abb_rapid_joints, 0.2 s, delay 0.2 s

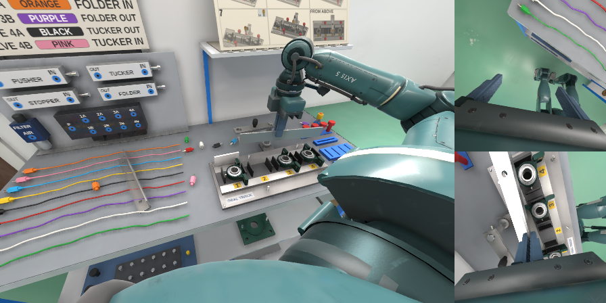R joints 84 88 -67 116 -82 106 -34, 342 -415 133, -1 1 -100, -89 45 1, 4. L joints 121 79 -93 125 -68 109 -130, 316 325 188, 0 0 -100, 0 -100 0, 110. Torso joints 327. Base. Head -35 41. Camera 98 -49 413, 61 -44 -66, -58 -81 0
T_ROB_R: MoveAbsJ [84.0,87.8,-66.6,115.6,-81.9,105.8,-34.1], vmax, fine, tool0;
T_ROB_R: g_MoveTo 3.5;
T_ROB_L: MoveAbsJ [121.4,78.6,-93.3,124.8,-68.2,108.6,-130.3], vmax, fine, tool0;
T_ROB_L: g_MoveTo 110.0;
Set_torso [327.2];
Set_base [0.0,0.0,0.0];
Set_head [-35.5,41.2];

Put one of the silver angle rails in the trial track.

T_ROB_R: MoveAbsJ [78.2,89.0,-70.5,113.5,-86.9,97.4,-46.0], vmax, fine, tool0;
T_ROB_R: g_MoveTo 0.2;
T_ROB_L: MoveAbsJ [121.4,78.6,-93.3,124.9,-68.2,108.6,-130.3], vmax, fine, tool0;
Set_base [0.0,-0.2,0.0];
